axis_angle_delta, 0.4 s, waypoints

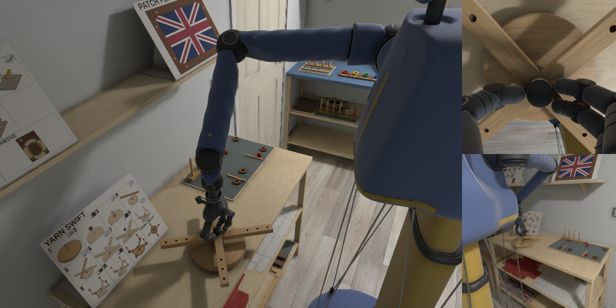R 629 150 98, 0 -1 -100, -34 -94 1, 35, tips 0 -29 159, 15 28 160, -15 28 160. Base. Camera 282 994 1112, 25 -78 -58, -96 -28 -4

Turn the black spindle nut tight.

position: 0.0 0.0 0.1; rotation: 0.01 0.03 1.00 12.3; gripper: 2.2; thumb: 0.0 0.4 0.0; index: 0.0 -0.5 0.0; middle: 0.0 -0.9 0.0
base: 0.0 0.0 0.0
